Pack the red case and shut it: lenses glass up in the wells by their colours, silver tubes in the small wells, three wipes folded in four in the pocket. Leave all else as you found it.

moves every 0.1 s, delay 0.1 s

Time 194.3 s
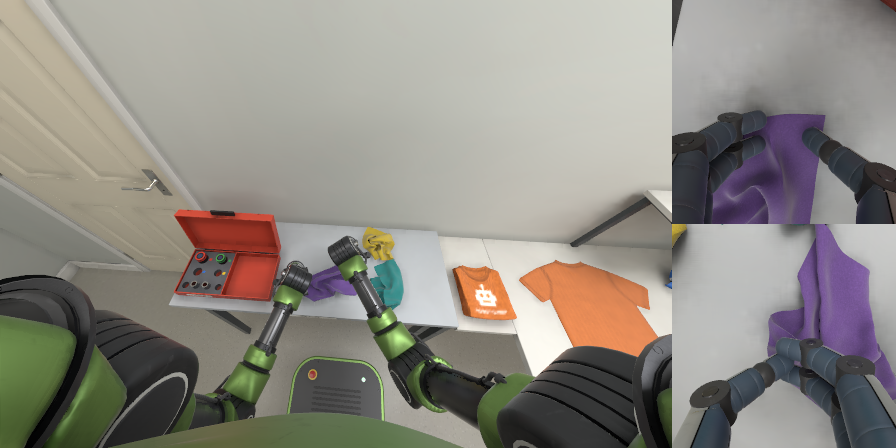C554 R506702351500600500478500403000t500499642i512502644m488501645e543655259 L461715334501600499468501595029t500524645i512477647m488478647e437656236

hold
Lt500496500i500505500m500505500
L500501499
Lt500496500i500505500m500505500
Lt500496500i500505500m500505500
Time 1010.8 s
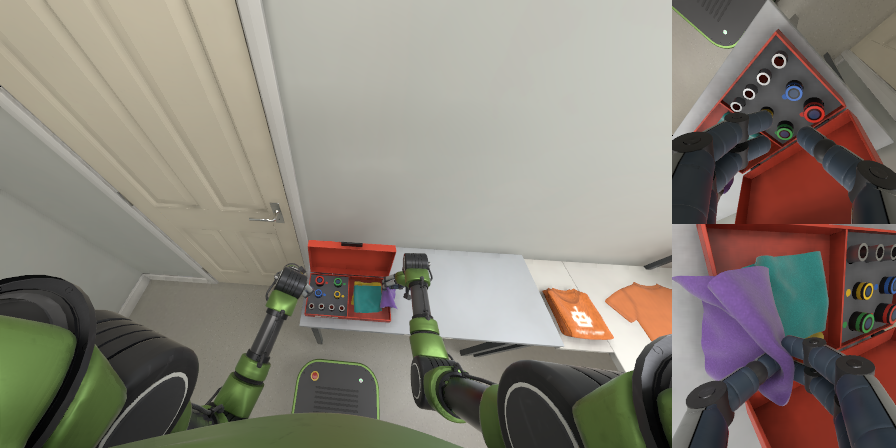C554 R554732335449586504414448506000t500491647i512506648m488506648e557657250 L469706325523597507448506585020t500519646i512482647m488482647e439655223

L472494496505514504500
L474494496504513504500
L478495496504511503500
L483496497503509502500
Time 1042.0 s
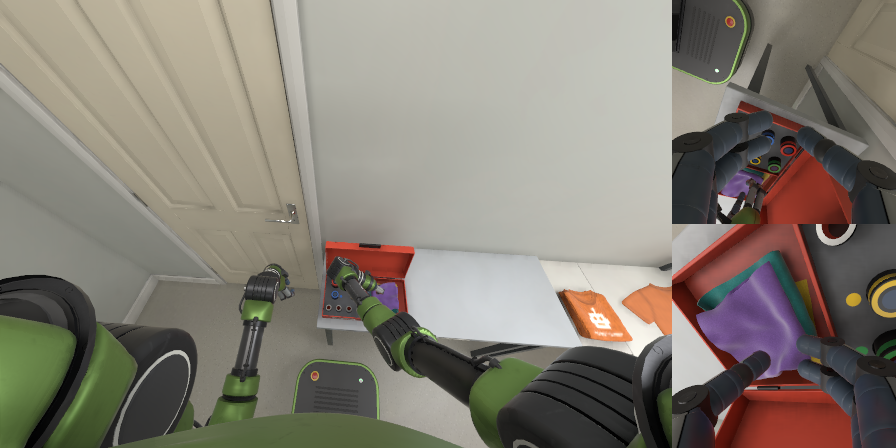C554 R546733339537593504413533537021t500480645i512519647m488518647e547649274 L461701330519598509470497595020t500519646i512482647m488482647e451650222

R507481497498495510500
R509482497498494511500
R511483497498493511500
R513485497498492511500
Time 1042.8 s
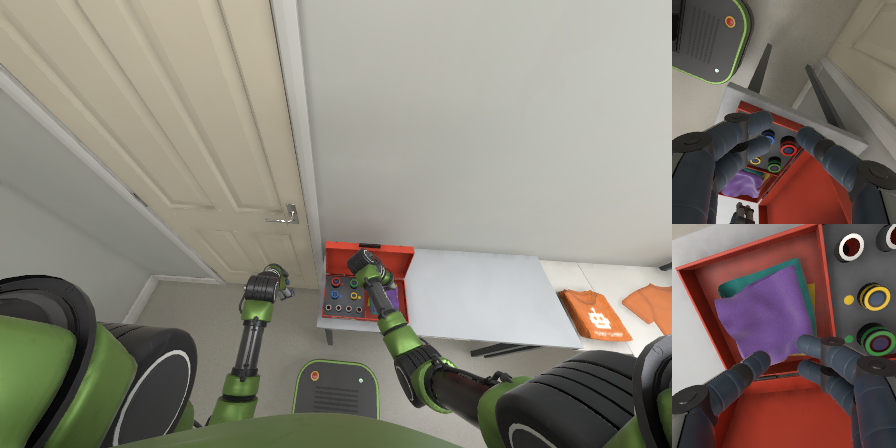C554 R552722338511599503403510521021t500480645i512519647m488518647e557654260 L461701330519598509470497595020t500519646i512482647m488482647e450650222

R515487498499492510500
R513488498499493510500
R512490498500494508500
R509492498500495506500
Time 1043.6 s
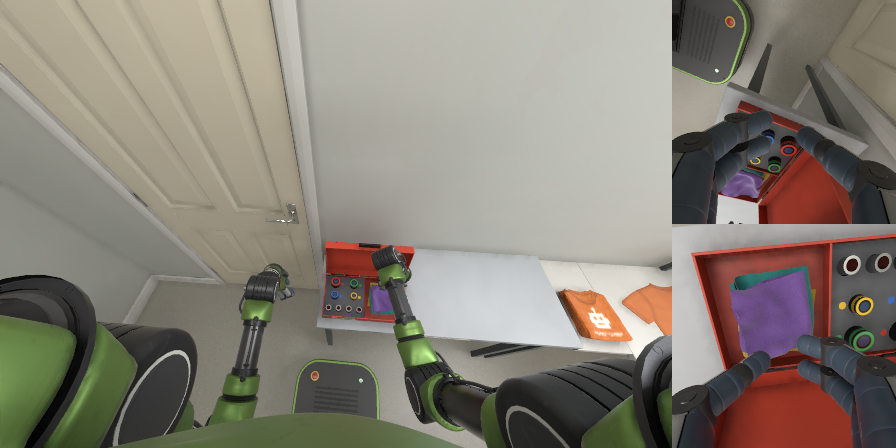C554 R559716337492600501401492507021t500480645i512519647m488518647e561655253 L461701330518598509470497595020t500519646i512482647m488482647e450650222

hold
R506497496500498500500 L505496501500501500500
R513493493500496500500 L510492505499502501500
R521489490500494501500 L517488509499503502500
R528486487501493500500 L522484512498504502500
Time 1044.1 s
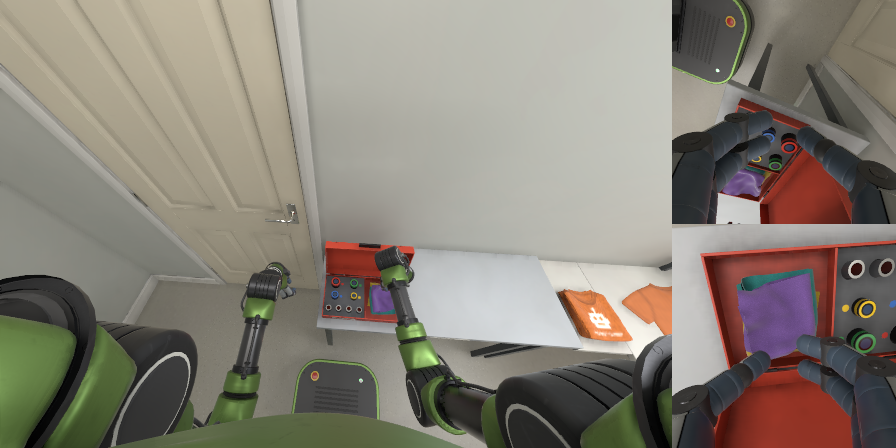C554 R563714335491600500400491503021t500480645i512519647m488518647e562655250 L464699332518598508472497596020t500519646i512482647m488482647e449651225

R534484484501492500500 L528482515498505502500
R537483481501491500500 L532481518498506503500
R537484481501490500500 L535482520498506503500
R534485481501491500500 L537484521497506503500
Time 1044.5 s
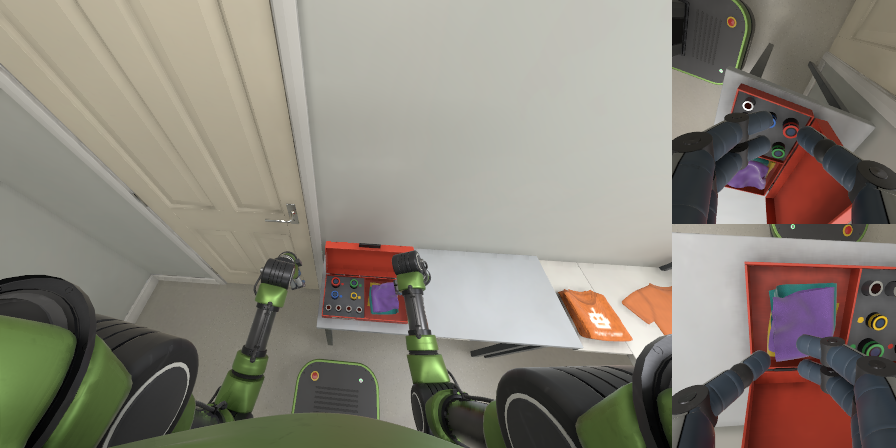C554 R576708330490600501401491492021t500480645i512519647m488518647e562655242 L475693338514599505478499598020t500519646i512482647m488482647e448654237

R530487482501492500500 L540487522497505502500
R527489483501493500500 L541490522497505502500
R525490483501493499500 L542491522498505502500
R525491483501493499500 L541492522498505502500
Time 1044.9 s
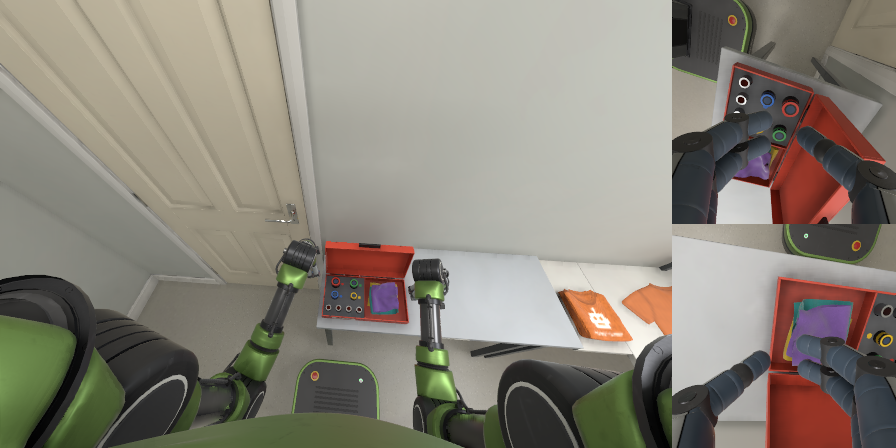C554 R586704324490600501402490482021t500480645i512519647m488518647e561655235 L489689347511599500485502599020t500519646i512482647m488482647e452655252

R525491483501493500500 L541492523498505502500
R524491483501493500500 L541492523498506502500
R523492484501493500500 L541493523498506502500
R522492485501494500500 L542494523498505502500
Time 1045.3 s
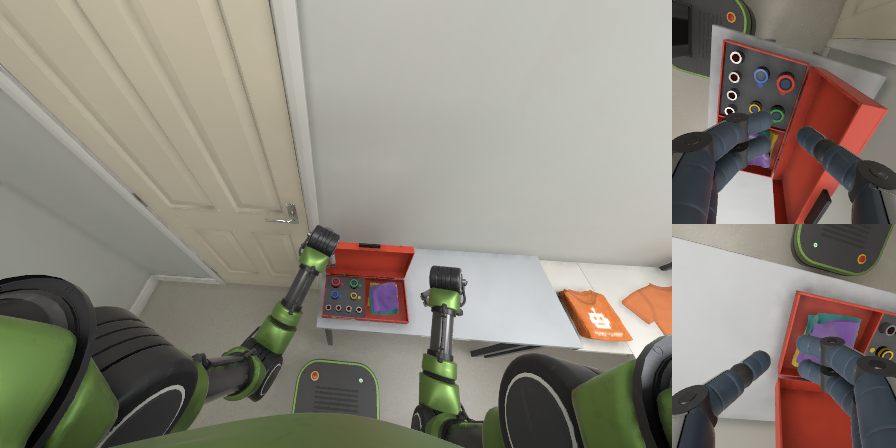C554 R595701318490599501404490473021t500480645i512519647m488518647e558654231 L504686355508600497491504600020t500519646i512482647m488482647e460654267

R521493486501494500500 L542495523498505502500
R520493486500494499500 L542497523498505502500
R519494487500495499500 L541499522498505502500
R519494489500495500500 L541500522499505502500
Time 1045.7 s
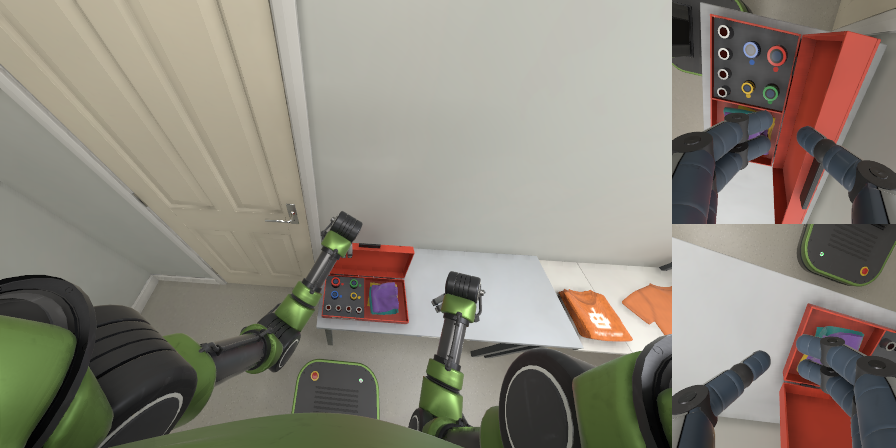C554 R603699314490599501406491466021t500480645i512519647m488518647e556654229 L519686364505600493497507600020t500519646i512482647m488482647e470649280

R517495490501496500500 L541501522499505502500
R516496491501496500500 L541502522499505502500
R513497492500496500500 L537502520498505502500
R511497494500497500500 L531502517499504502500
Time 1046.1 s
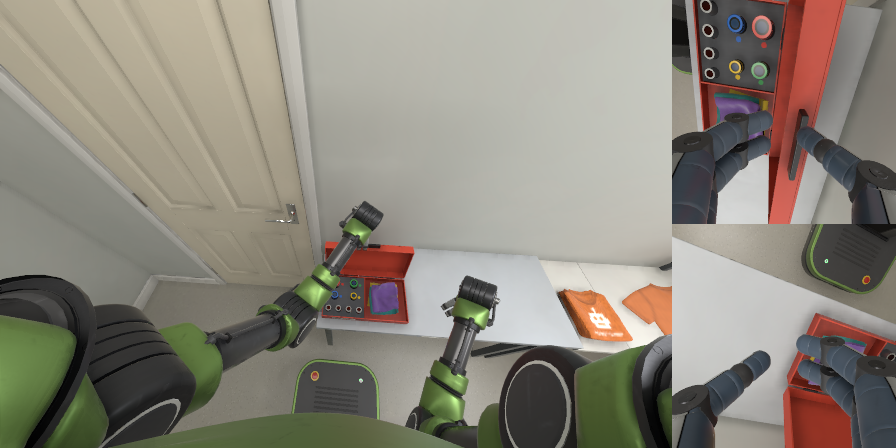C554 R609698310489599501408490461021t500480645i512519647m488518647e554654230 L534687372501600490503510599020t500519646i512482647m488482647e481641291

R508497496500497499500 L523501513499503501500
R505498496 L516501508500502500500
L508500504500501500500
hold
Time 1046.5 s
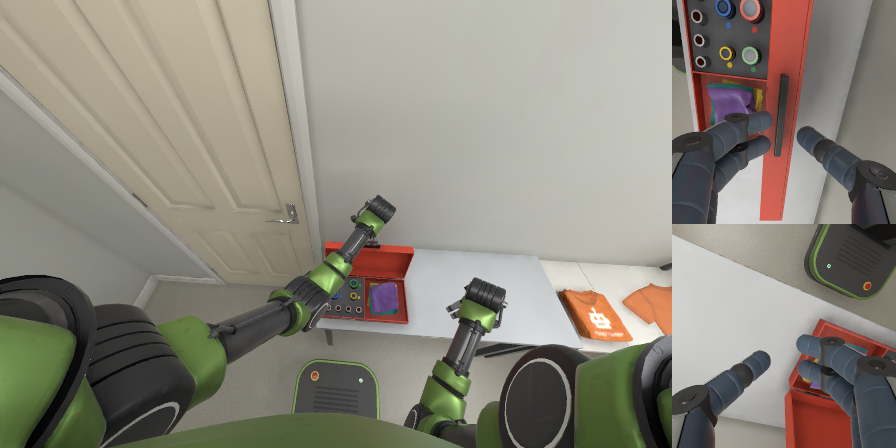C554 R611697309490599500409491459021t500480645i512519647m488518647e553654230 L541687376499599489506511599020t500519646i512482647m488482647e486636296

R499499499
hold
hold
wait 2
R498499499 L498499499
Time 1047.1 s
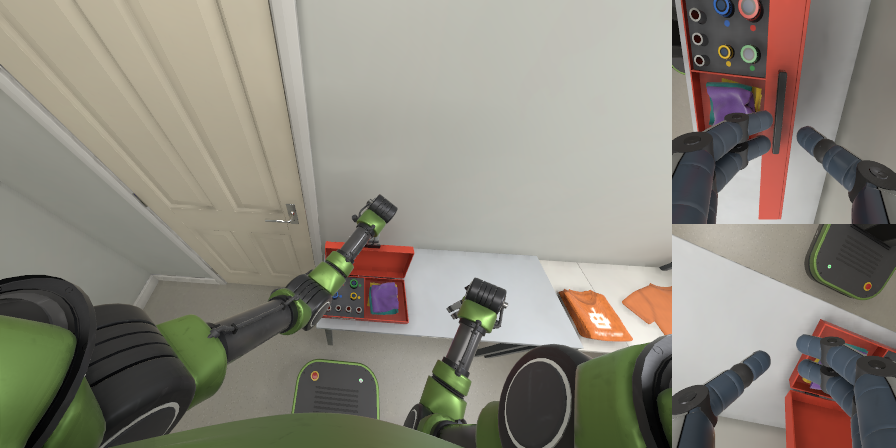C554 R611697309490599500409491459021t500480645i512519647m488518647e554654231 L541687376499599489506511599020t500519646i512482647m488482647e487636296

hold
hold
R498499499
hold
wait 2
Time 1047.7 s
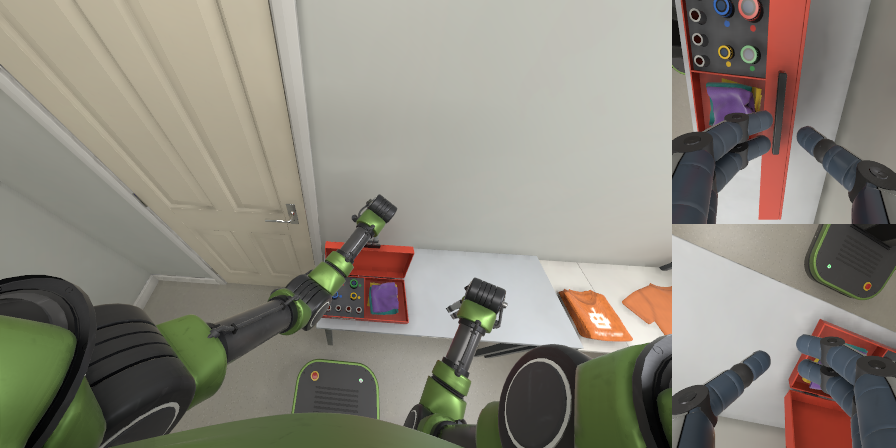C554 R611697309490600500409491459021t500480645i512519647m488518647e553654230 L541687376499599489506511599020t500519646i512482647m488482647e487636296

R499501499
R499504499e500505501 Le500504501
R499508499e500509501 Le500508501
R499511499e500514501 L499498499e501512502
R499514499e500517501 Le501515502
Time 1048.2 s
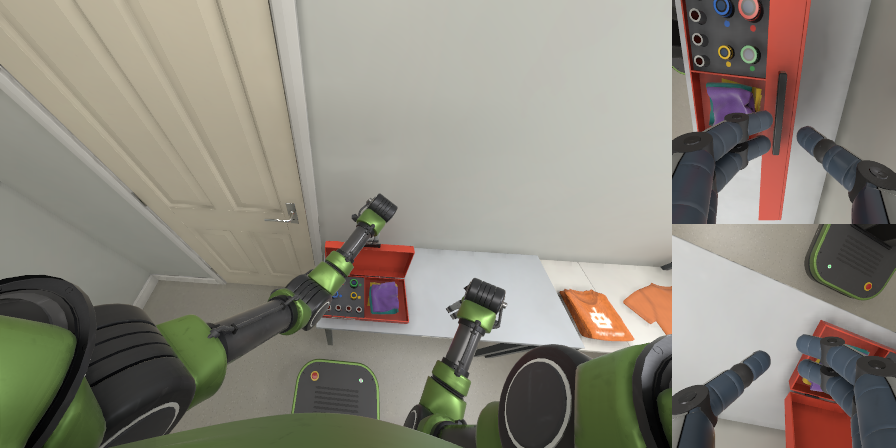C554 R605702304490600500408491461021t500480645i512519647m488518647e547658226 L536689372499599490508511599020t500519646i512482647m488482647e481640293

R499517499e500520501 Le502517503
R499520499e500522501 Le502519503
R499522499e500523501 Le502520504
R499524499e500524501 Le503520504
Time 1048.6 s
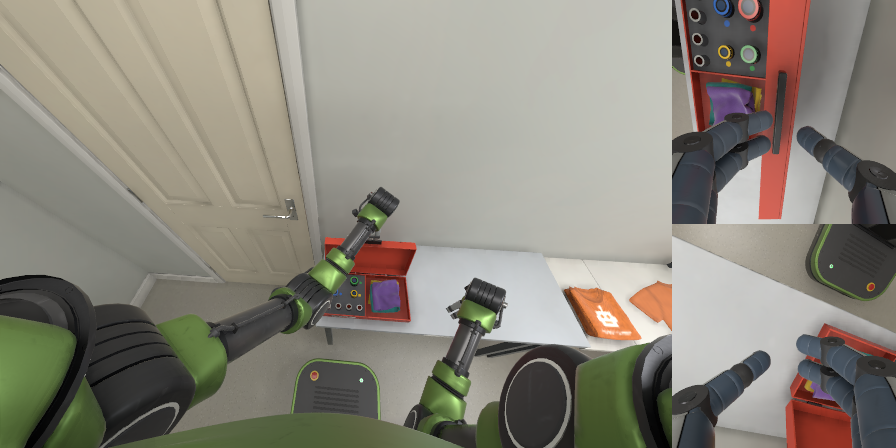C553 R606700309490600500410491458021t500480645i512519647m488518647e550657230 L535680375499599490505510599020t500519646i512482647m488482647e483639296

R499524499e500525501 Le503520505
R499524499e500525501 Le503520505
R499523499e500525501 Le503520505
R499521499e500523501 Le503518505
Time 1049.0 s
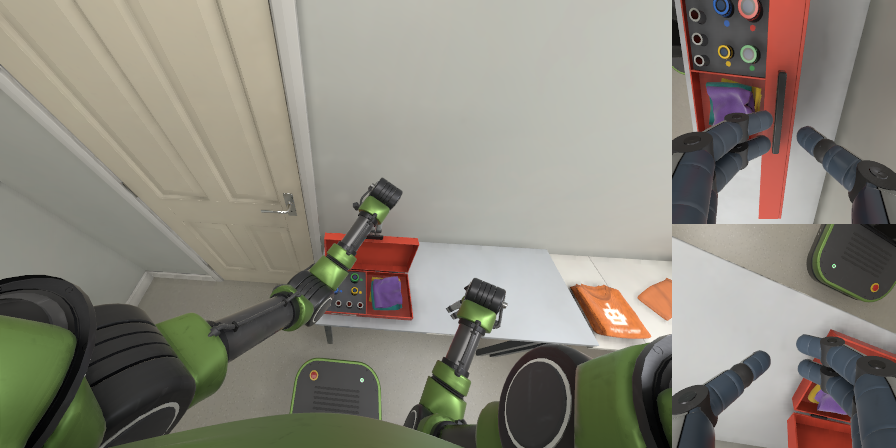C554 R605700304490599500409491459021t500480645i512519647m488518647e547657225 L535671371499599490506510599020t500519646i512482647m488482647e482637294

R499519499e500521501 L499500499e503516505
R499516499e500518501 Le503513504
R499514499e500515501 Le502511504
R499510499e500511501
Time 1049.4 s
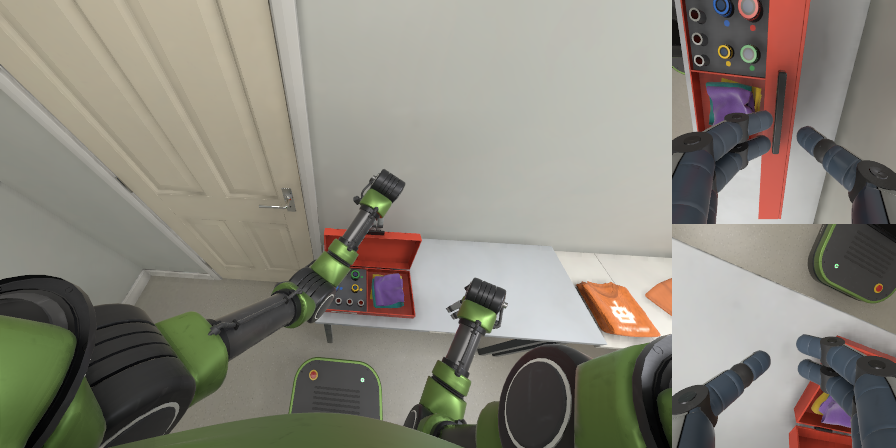C553 R605698305490599500409491460021t500480645i512519647m488518647e547655227 L536663372499599490508510599020t500519646i512482647m488482647e484634297

R499506499e500507501
hold
hold
hold
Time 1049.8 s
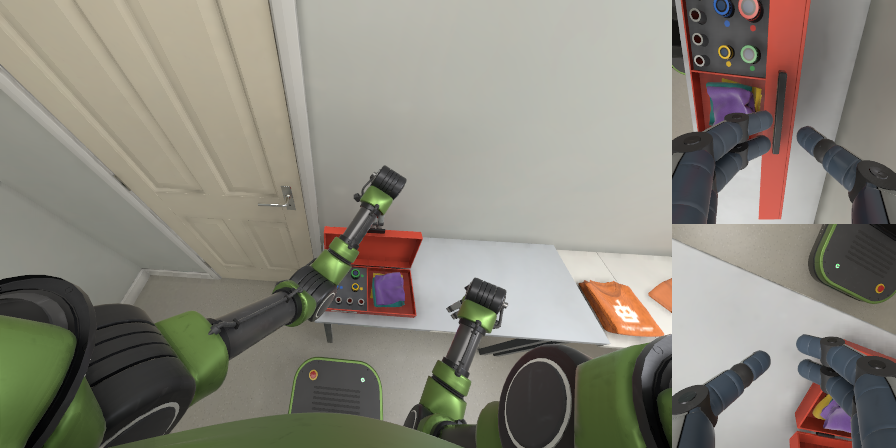C554 R609696306490600500409491459021t500480645i512519647m488518647e551653227 L538659373499599489506511599020t500519646i512482647m488482647e488632297

L498500499
L498501499
L498503498499500500500
L499505497
L499506497498500500500
L499506497
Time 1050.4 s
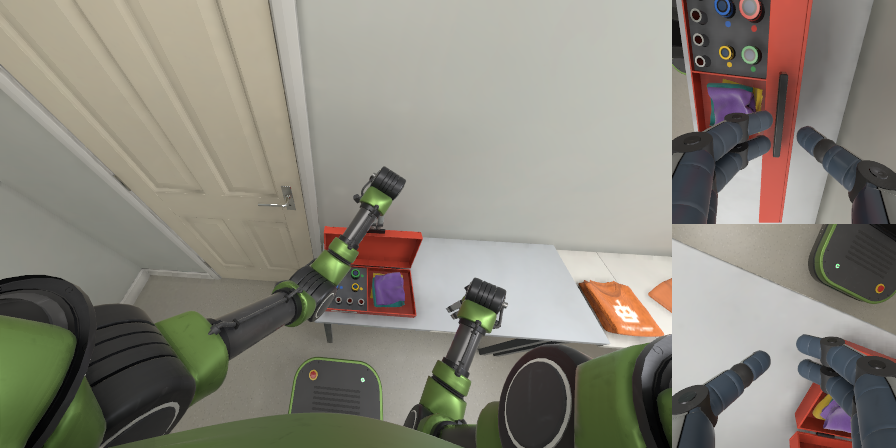C554 R609696306490600500409491459021t500480645i512519647m488518647e551653227 L538660372499599488506512599020t500519646i512482647m488482647e487632297

L498506498498500499500
L498506497
L498506497498500500500
L499506497
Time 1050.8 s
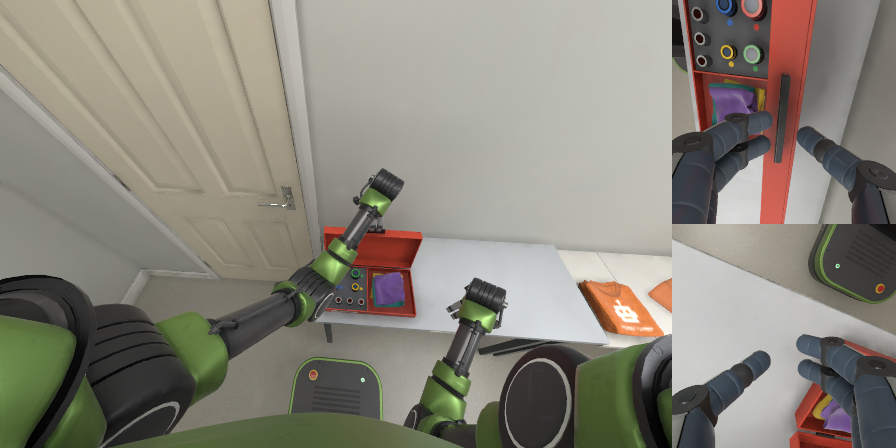C554 R609696306490600500409491459021t500480645i512519647m488518647e551653227 L538663372499599486506514599020t500519646i512482647m488482647e487632297

L499506498499500500500
L499506498
L498506498
L498506497
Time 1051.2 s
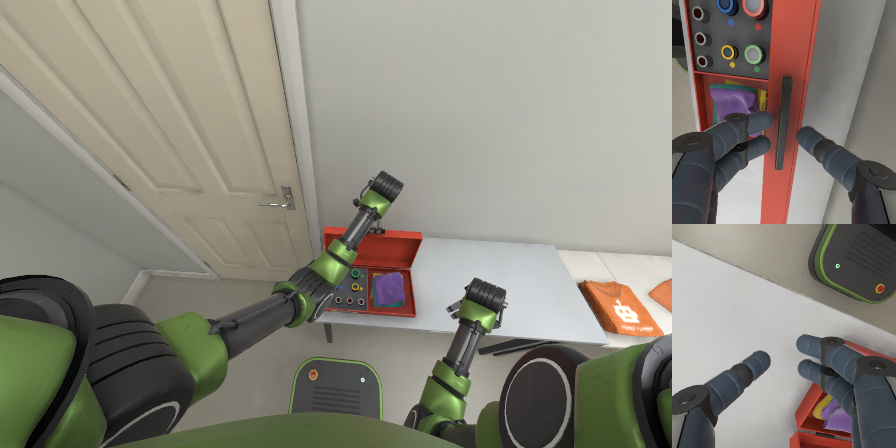C554 R609696306490599500409491459021t500480645i512519647m488518647e551653227 L538665371499599485506515599020t500519646i512482647m488482647e487632297

L498506497
L499506498
L499506498
L499506498
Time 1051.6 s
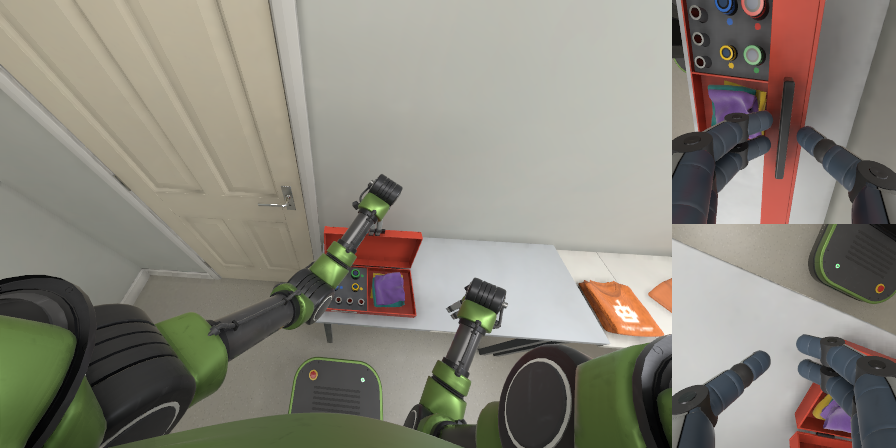C554 R609696306490600500409491459021t500480645i512519647m488518647e551653227 L538668371499599485506515599020t500519646i512482647m488482647e486633296

L499505498
hold
L499501499
hold
hold
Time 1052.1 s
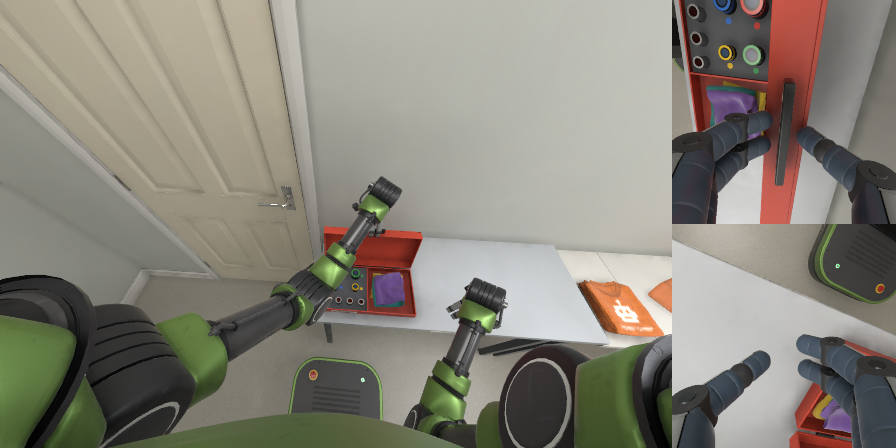C554 R609696306490600500409491459021t500480645i512519647m488518647e551653227 L538669370499599485506515599020t500519646i512482647m488482647e486634295

L499499497t500498499i500501500m500501500
L499498494t500492497i500505498m500505498
L499497491502500500500t500487495i500510497m500510497
L498496487504500500500t500482492i500513495m500513495
L498496484505500499500
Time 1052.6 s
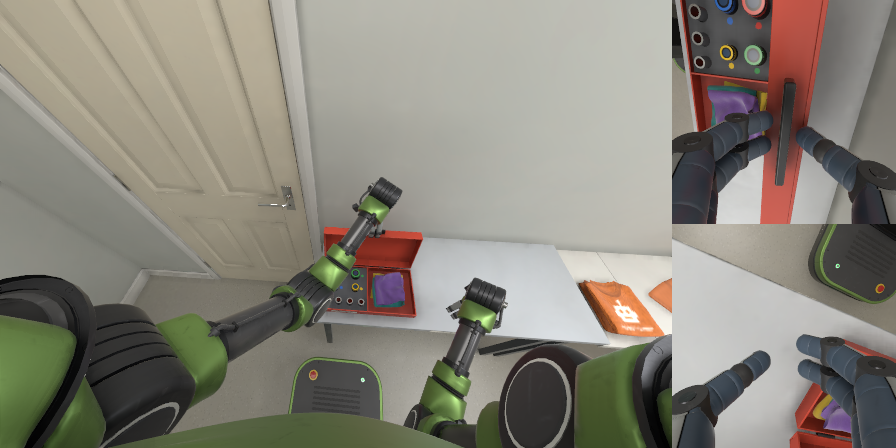C554 R609696306490600500409491459021t500480645i512519647m488518647e551653227 L538669369499599486506514599019t500518645i512483647m488482647e485635293

L498496482506500499500t500483493
L498497482506500499500
L498497482507500500500
L498498482507500500500
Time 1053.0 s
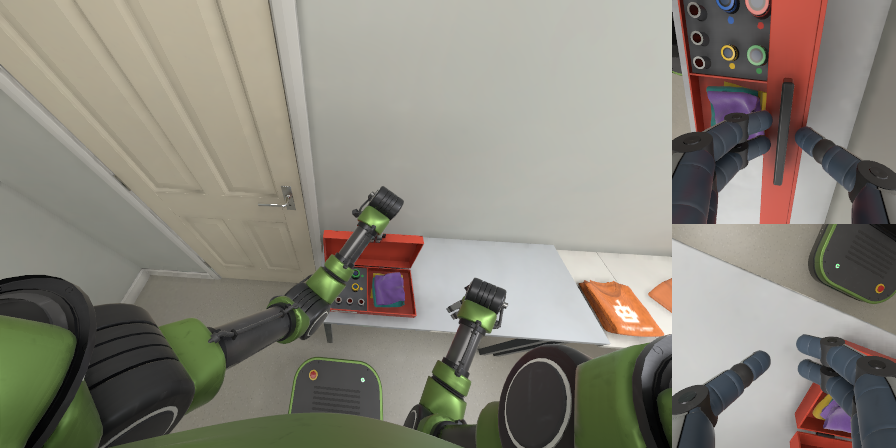C554 R609696306490600500409491459021t500480645i512519647m488518647e551653227 L538668363500600494506506600019t500518645i512482647m488482647e482640286

L498499482507500500500
L498499481507500499500
L498500481508500499500
L498500481508500499500
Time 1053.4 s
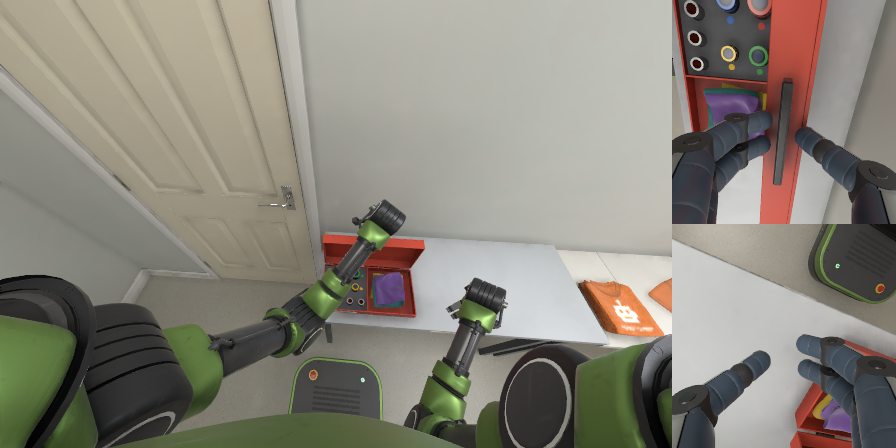C554 R609696306490599500409491459021t500480645i512519647m488518647e551653227 L537667357501600504506496600007t500511643i512487645m488487645e479645278

L498500482508500499500t500491497i500508498m500508498
L498501482508500499500
L497501482508500499500t500491496
L498502482509500500500t500491496
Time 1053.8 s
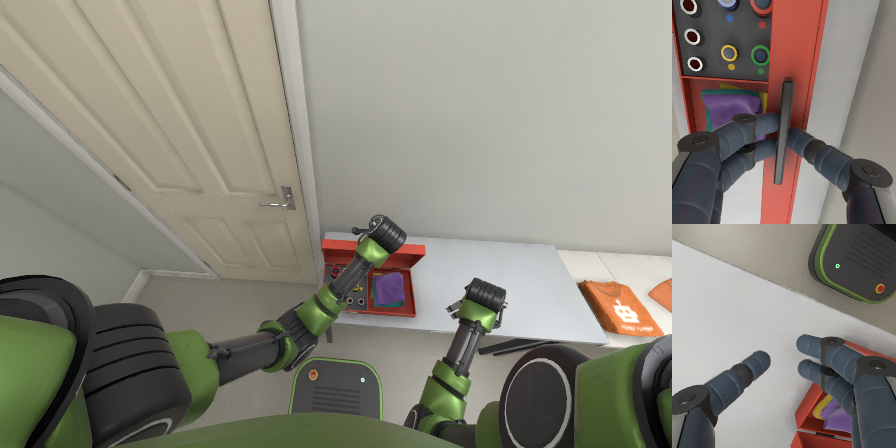C554 R609696306490600500409491459021t500480645i512519647m488518647e551653227 L537668351502599515506485599003t500510643i512489645m488489645e475648271

L498503483509500500500t500493497i500506498m500506498
L498504482509500500500t500495499i500504499m500504499
L498504482509500499500t500497499i500503499m500503499
L497504482509500499500t500498499i500502499m500502499
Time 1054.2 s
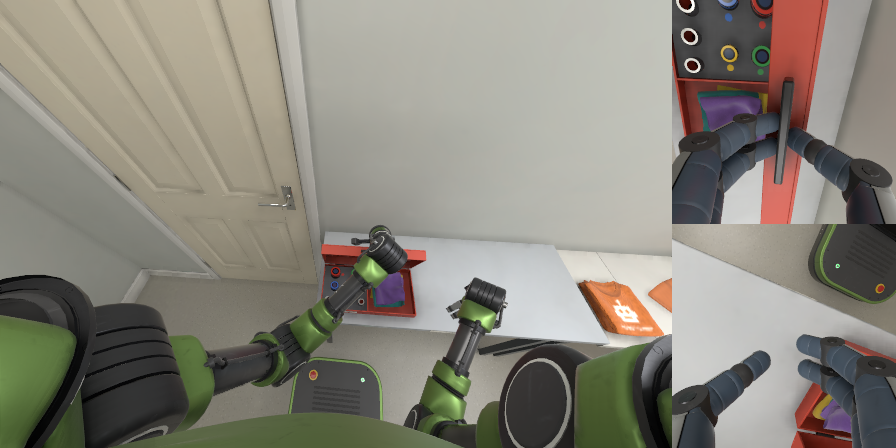C554 R609696306490600500409491459021t500480645i512519647m488518647e551653228 L536669346502597526506474596004t500510643i512489645m488489645e470651264

L498505483508500499500t500499500i500501500m500501500
L498506483508500499500t500500501i500500501m500500501
L498506483509500500500
L498507483509500500500i500501500m500501500
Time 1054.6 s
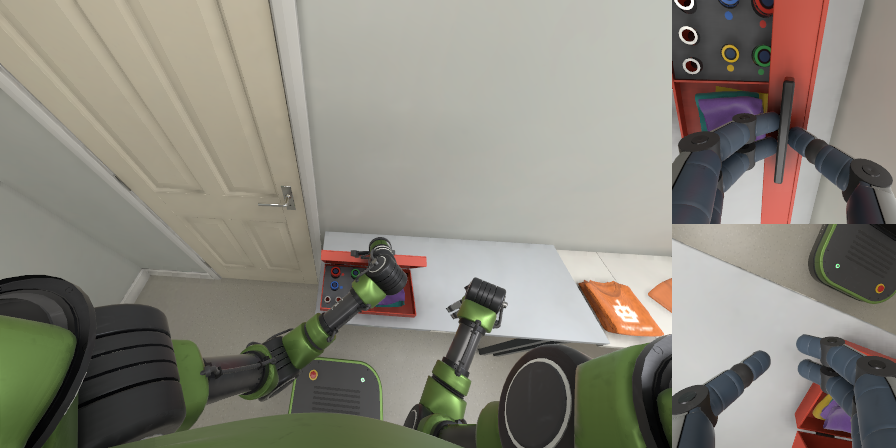C554 R609696306490600500409491459021t500480645i512519647m488518647e551653228 L536670340503593536506464593006t500511644i512488646m488488646e464653258

L497506484509500499500
L498506486508500499500
L498505487507500499500t500500501m500501500
L498504490505500500500i500499500m500499500
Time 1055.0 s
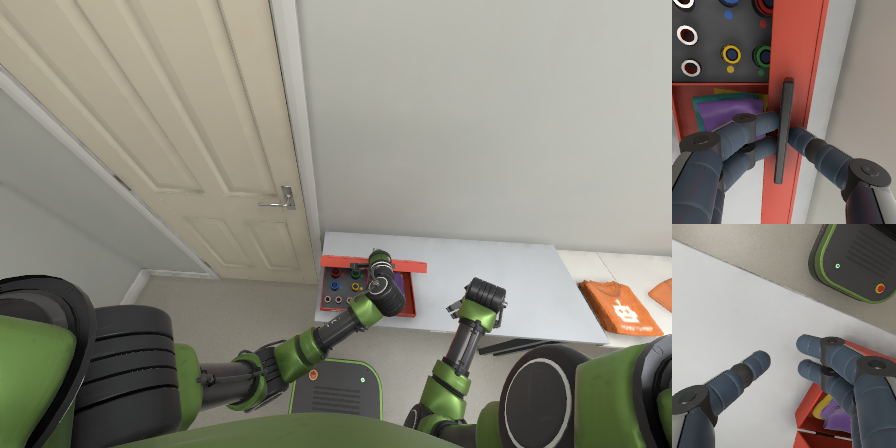C554 R609696306490600500409491459021t500480645i512519647m488518647e551653228 L536673335503589546506454589006t500511644i512488646m488488646e459654254

L498503493503500500500t500501500
L499502496
Li500501500m500501500
Lt500503501i500499500m500499500
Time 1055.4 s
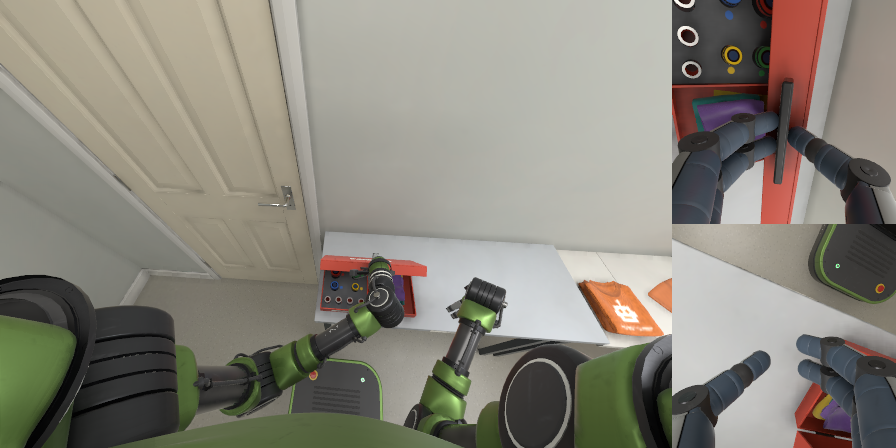C554 R609696306490600500409491459021t500480645i512519647m488518647e551653228 L536674333503587549506451587007t500512645i512487646m488487646e458654253

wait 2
L499501497503500499500t500503501
L499502493506500499500t500503501
L499499500499500500500t500503501
hold
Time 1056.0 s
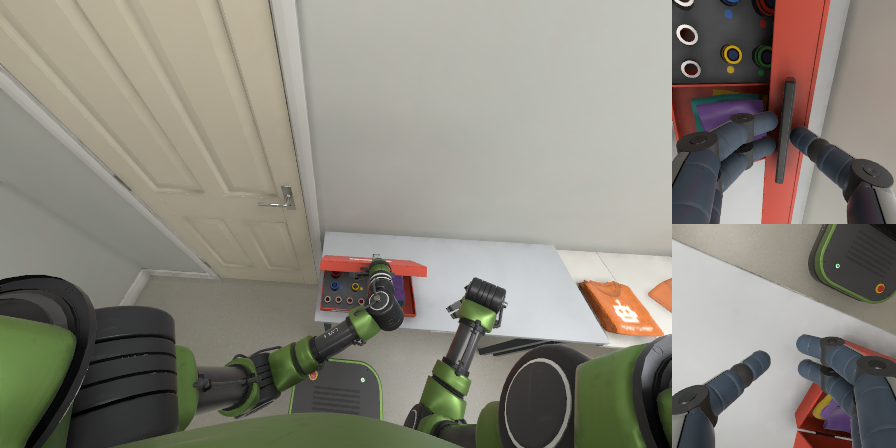C554 R609696306490600500409491459021t500480645i512519647m488518647e551653228 L536674332504586552505448585011t500514645i512486646m488486646e456654252

hold
hold
hold
L499501498502500500500
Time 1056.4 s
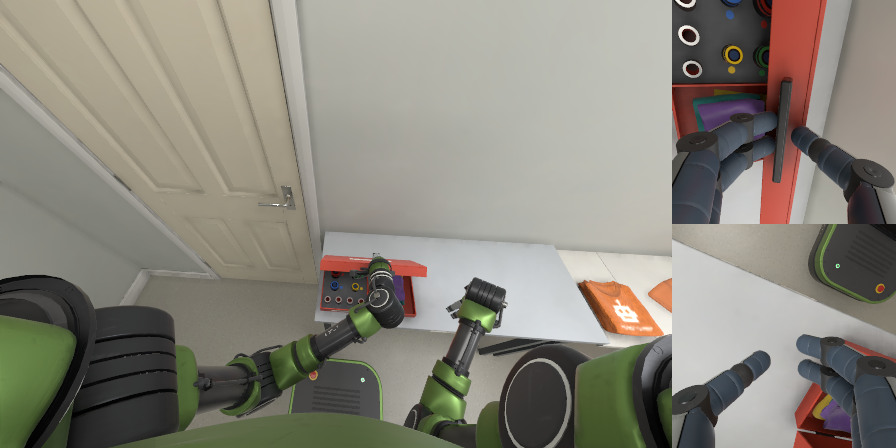C554 R609696307490600500409491459021t500480645i512519647m488518647e551653228 L536673333503587549505451587011t500515645i512486646m488486646e458654253

L499502496504500500500
L499503494506500500500t500502500
L499504492507500500500
L499504491509500499500
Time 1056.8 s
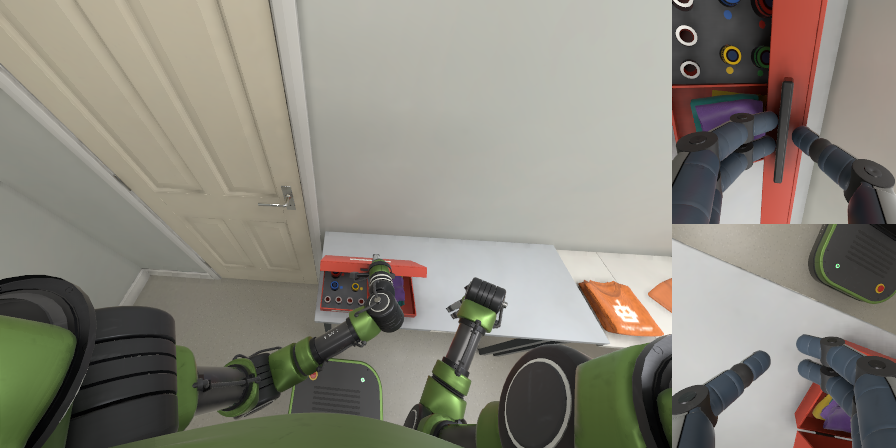C554 R609696306490600500409491459021t500480645i512519647m488518647e551653228 L536674332503584553505446584013t500516646i512486646m488486646e456654252

L498505490510500499500
L498505489511500499500t500499500
L498506488511500500500
L499506488511500499500
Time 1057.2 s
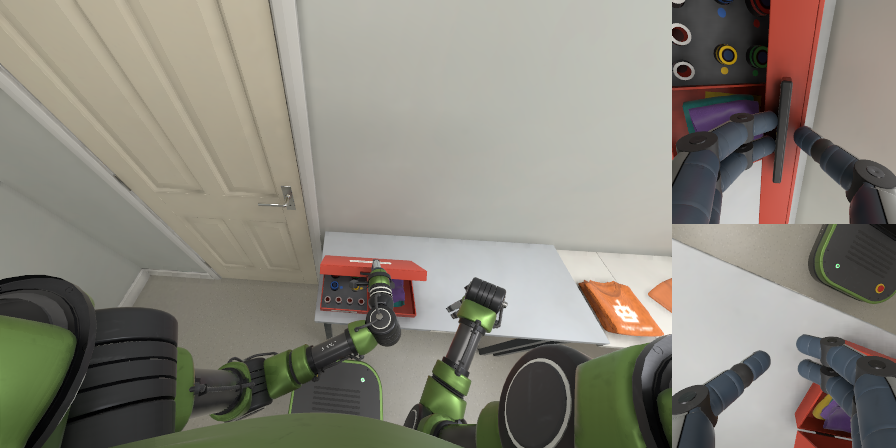C554 R609696306490600500409491459021t500480645i512519647m488518647e551653228 L535676328504577563505436577013t500516646i512486646m488486646e451655250

L499507488511500499500t500499500
L499507489510500499500
L499506490509500500500
L499504492506500500500
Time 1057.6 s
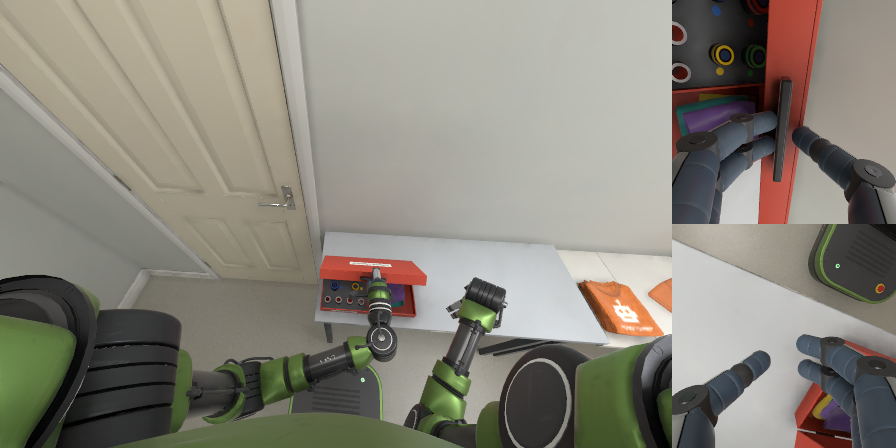C554 R609696306490600500409491459021t500480645i512519647m488518647e551653228 L535678325504568573504427568012t500515645i512486646m488486646e449655249

L499502494504501500500
L499501497
hold
L499500499
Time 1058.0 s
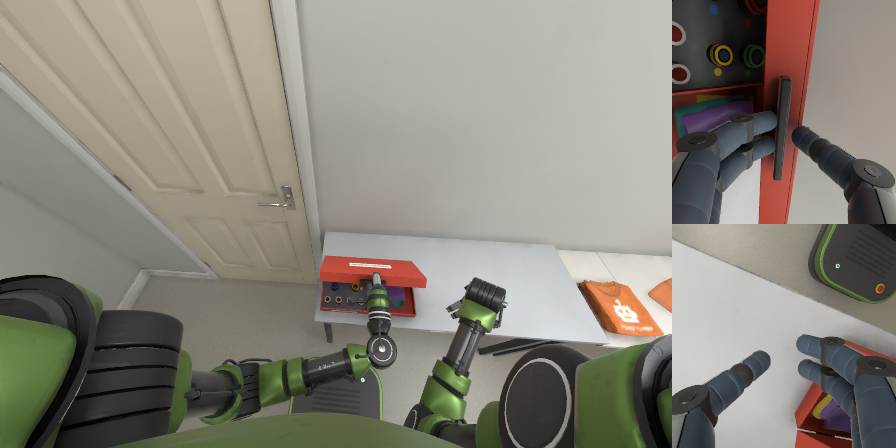C554 R609696306490600500409491459021t500480645i512519647m488518647e551653228 L535679323505565576505424564012t500515645i512486646m488486646e448655249

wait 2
Lt500510500
Lt500518504
Lt500518503
Lt500518502
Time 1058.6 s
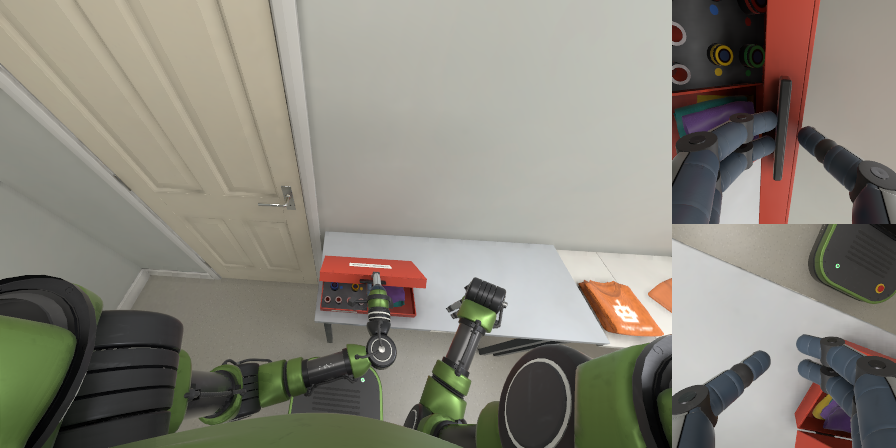C554 R609696306490600500409491459021t500480645i512519647m488518647e551653228 L535679323505565576505424565024t500527648i512486646m488486646e448655249

Lt500518500
Lt500517499
Lt500516498
Lt500514497
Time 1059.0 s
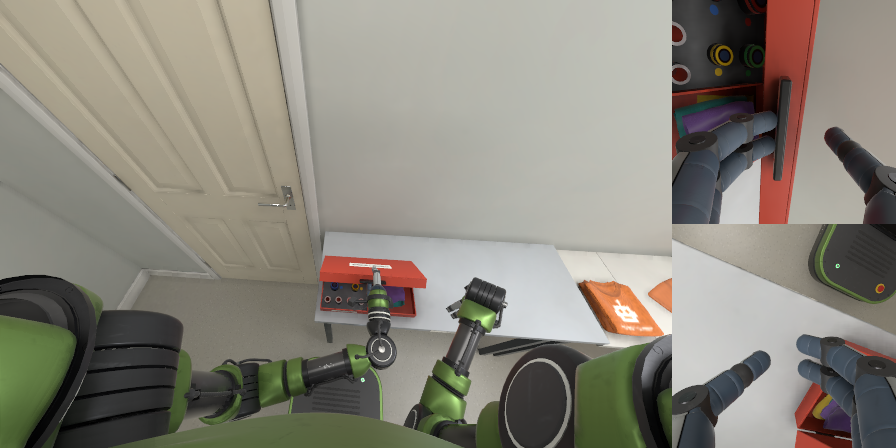C554 R609696306490600500409491459021t500480645i512519647m488518647e551653228 L535679323505565576505424565045t500548648i512486646m488486646e448655249

Lt500511497
hold
hold
L499501498501500499500t500501500
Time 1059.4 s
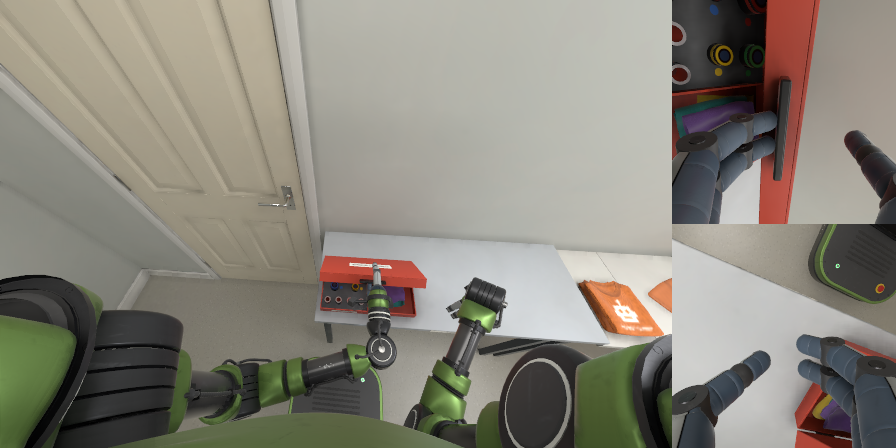C554 R609696306490600500409491459021t500480645i512519647m488518647e551653228 L535679323505565576505424565058t500561645i512486646m488486646e448655249

L499503496
L498506493501500500500
L498508491501500500500
L498510489502499500500
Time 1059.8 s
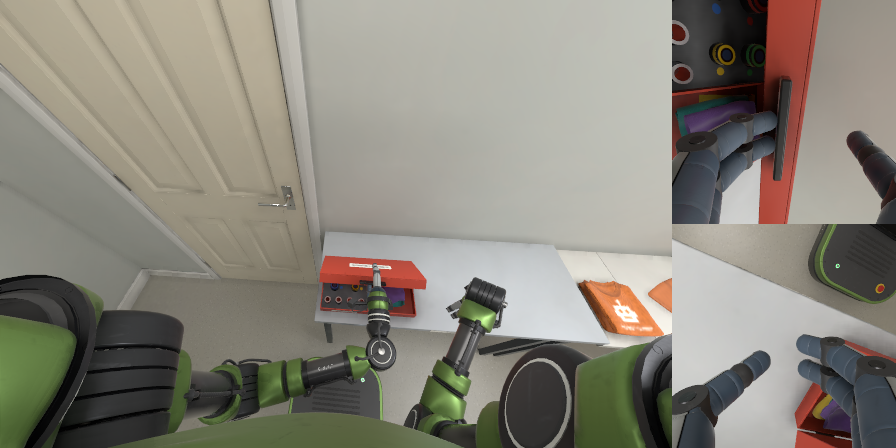C554 R609696306490600500409491459021t500480645i512519647m488518647e551653228 L535681322505564577505423564059t500562645i512486646m488486646e447654248

L499511489
L499512489501500500500
L499512489501500500500
L498513489501500500500
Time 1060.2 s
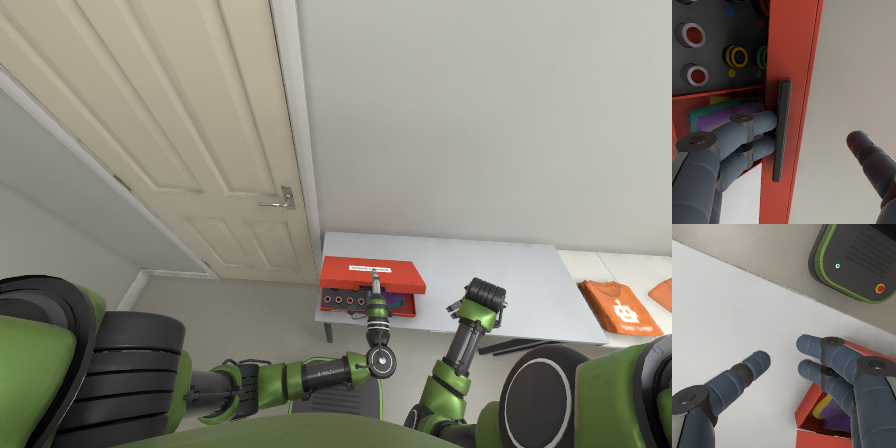C554 R609696306490600500409491459021t500480645i512519647m488518647e552653228 L535685318505563578504422562059t500562645i512486646m488486646e447654249

L498513490502500500500
L499513490
L499513490
L499514491501500500500
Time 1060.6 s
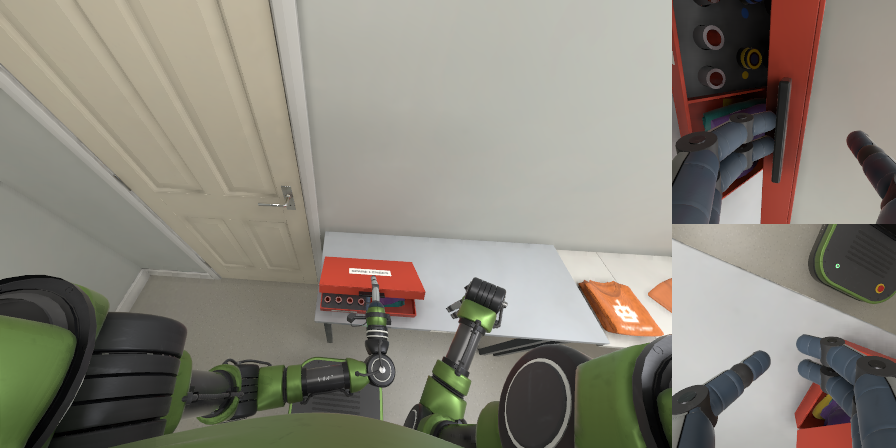C554 R609696306490600500409491459021t500480645i512519647m488518647e551653228 L534690314505561579504421561059t500562645i512486646m488486646e447654249

L499514492
L499514492501500499500
L499514492501500499500
L499515493502500500500
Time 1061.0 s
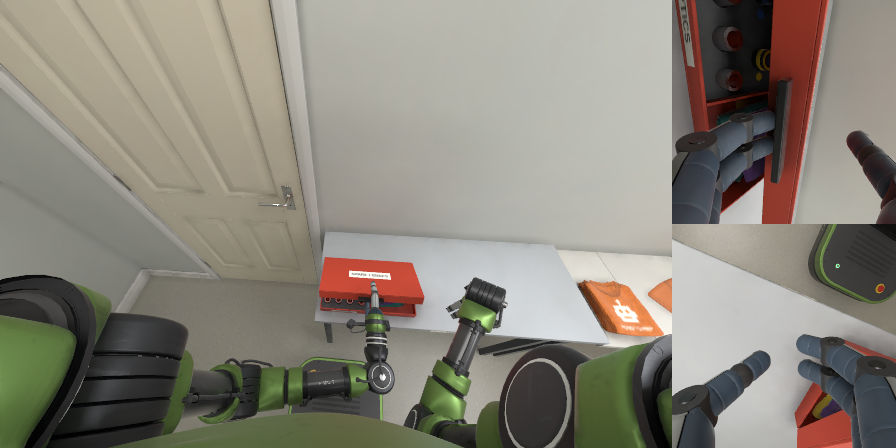C554 R609696306490600500409491459021t500480645i512519647m488518647e552653228 L534695312505560580504420560059t500562645i512486646m488486646e448654249

L499515493
L499515494501500500500
L499515494501500500500
L499514495
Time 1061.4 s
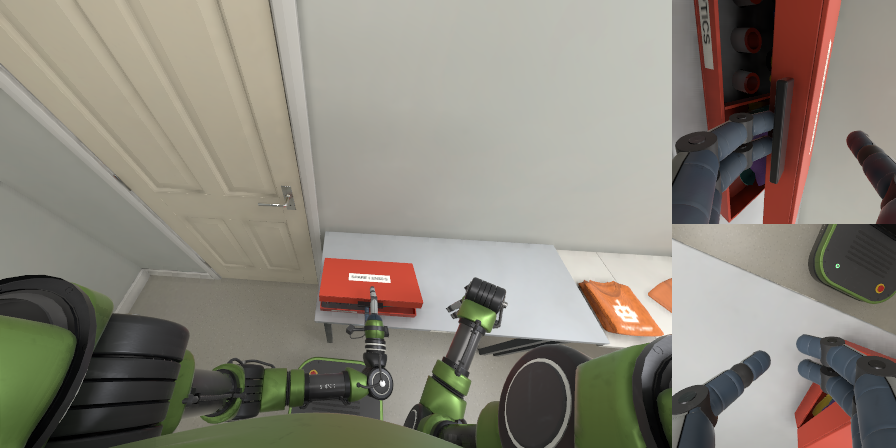C554 R609696306490600500409491459021t500480645i512519647m488518647e552653228 L534700310505559581504419558059t500562645i512486646m488486646e449655249

L499512495501500500500
L499509497
L499506497
hold
